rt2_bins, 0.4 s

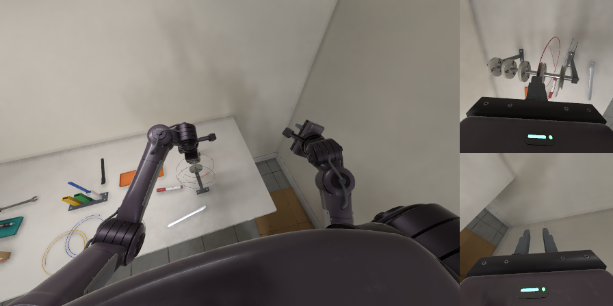R 481 -377 390, 83 -25 -50, 36 -44 82, 26. L 579 29 253, 34 2 -94, -94 4 -34, 0. Base. Camera 126 -20 845, 57 -15 -81, -26 -97 0

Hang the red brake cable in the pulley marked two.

0 128 128 128 128 128 128 195 128 128 124 127 128 129 255 128 128 128
